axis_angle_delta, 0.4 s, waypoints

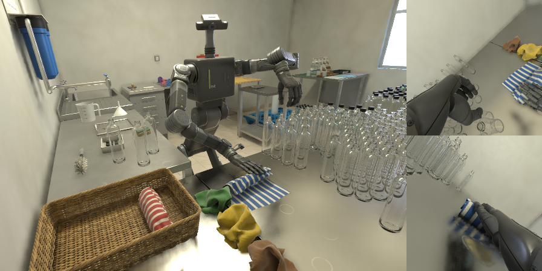R 493 -142 -8, 56 -4 -83, 83 -1 56, 30, tips 56 104 74, 27 144 96, 4 153 102, -18 145 98, -40 124 84. L 536 18 353, 0 0 -100, -98 22 0, 31, tips 15 -24 124, 21 -70 125, 4 -70 125, -13 -70 122, -28 -72 110. Base. Camera 1121 -832 604, -77 52 -38, 57 82 -4

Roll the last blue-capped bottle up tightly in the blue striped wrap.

right position: 0.2 -0.1 -0.2; rotation: 0.30 0.95 0.05 0.5; gripper: 3.0; thumb: 0.1 0.1 -0.1; index: 0.0 -0.1 0.2; middle: 0.0 0.0 0.0; ring: 0.0 0.0 0.0; little: 0.0 -0.2 0.3
left position: 0.0 -0.1 0.0; rotation: 0.03 0.26 0.97 0.4; gripper: 3.1; thumb: 0.0 0.0 0.0; ring: 0.0 0.0 0.0; little: 0.0 0.0 0.0
base: 0.0 0.0 0.0
